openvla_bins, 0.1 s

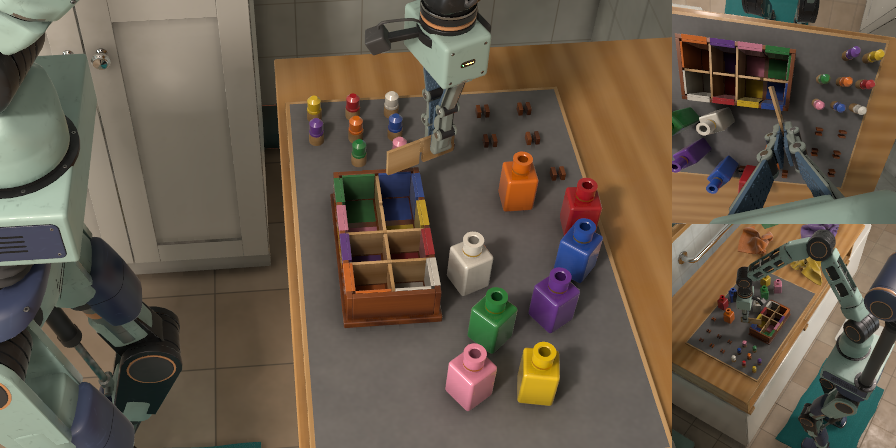R 128 -111 1304, 1 65 76, -45 -67 59, 3. Base. Camera 1037, 0 -65 -76

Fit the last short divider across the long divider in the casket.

120 134 122 128 138 139 0 128 128 128
